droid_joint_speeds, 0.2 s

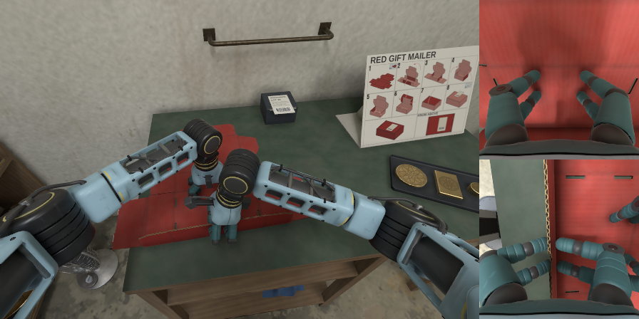R joints 45 23 -65 104 55 -87 65, 406 8 39, 3 26 -96, 100 3 4, 5, tips 19 -18 108, 19 4 106, -19 4 106, -19 -17 108. L joints 64 7 -76 63 62 -87 145, 523 18 17, 1 0 -100, 2 -100 0, 57, tips 19 38 131, 19 -35 131, -19 -37 131, -19 37 131. Torso joints 654. Base. Camera 128 -11 593, 66 -9 -74, -14 -99 0

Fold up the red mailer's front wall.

[-0.01, 0.01, -0.01, 0.06, -0.02, -0.01, 0.04, 1.00, 0.000, 0.016, -0.009, 0.000, -0.021, -0.015, 0.000, -0.024, -0.015, 0.000, 0.027, -0.012, 0.04, 0.50, 0.31, 0.68, 0.23, -0.20, 0.05, 0.43, 0.000, 0.000, 0.000, 0.000, -0.005, -0.001, 0.000, 0.000, 0.000, 0.000, 0.000, 0.000, 0.001, 0.000, 0.000, 0.00]
